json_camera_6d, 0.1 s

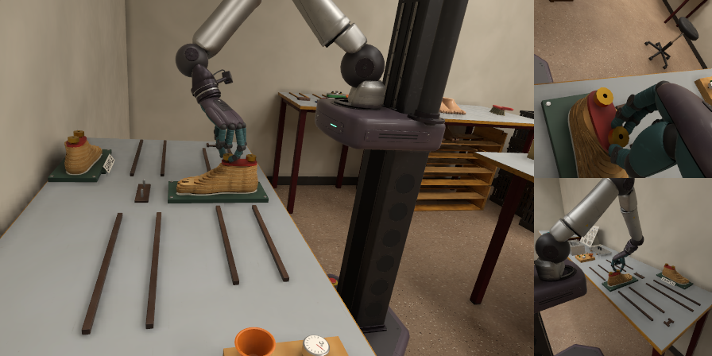R -94 -58 896, -9 93 36, 83 27 -50, 17, tips 15 31 123, 24 62 125, 6 63 125, -10 40 61, -21 40 55. Base. Camera 378, 10 -93 -35
{"arm": {"position": [-0.094, -0.058, 0.896], "rotation": [0.557, -0.249, 0.792, 0.825, 0.271, -0.495], "gripper": 0.017, "thumb": [0.015, 0.031, 0.123], "index": [0.024, 0.062, 0.125], "middle": [0.006, 0.063, 0.125], "ring": [-0.010, 0.040, 0.061], "little": [-0.021, 0.040, 0.055]}, "base": [0.000, 0.000, 0.000]}

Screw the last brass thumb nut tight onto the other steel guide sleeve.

{"arm": {"position": [-0.095, -0.058, 0.895], "rotation": [0.891, -0.074, 0.448, 0.443, 0.359, -0.822], "gripper": 0.002, "thumb": [0.017, 0.053, 0.114], "index": [0.022, 0.047, 0.120], "middle": [0.006, 0.050, 0.119], "ring": [-0.010, 0.040, 0.059], "little": [-0.021, 0.040, 0.053]}, "base": [0.000, 0.000, 0.000]}
